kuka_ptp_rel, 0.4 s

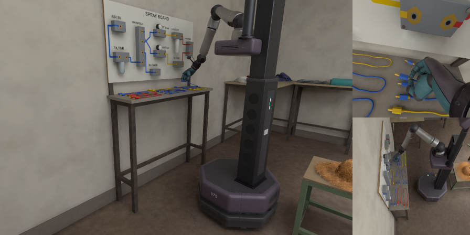R joints 24 69 9 90 -81 -20 78, 590 -38 834, -9 44 -89, 99 -10 -14, 0, tips 17 35 107, 19 52 108, 6 44 64, -10 42 56, -22 41 51. Torso joints 811. Base. Camera -670 1207 996, 71 -66 -25, -67 -74 2

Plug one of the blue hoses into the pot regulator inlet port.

PTP_REL {A1 -6.01, A2 -11.26, A3 0.99, A4 12.55, A5 16.34, A6 9.31, A7 5.79}
